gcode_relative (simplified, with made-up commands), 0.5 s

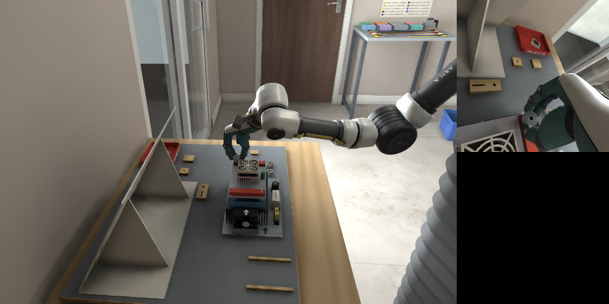R 543 -416 955, 1 1 -100, 54 -84 -1, 15, tips 15 32 124, 23 62 125, 6 63 125, -10 43 56, -22 42 51. Base. Camera 727 378 1466, -17 -84 -52, -98 21 -2

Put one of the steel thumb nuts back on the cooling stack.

G91 G1 X0.2 Y-0.4 Z0.8 A-0.5 B-0.1 C-17.5 S0.5
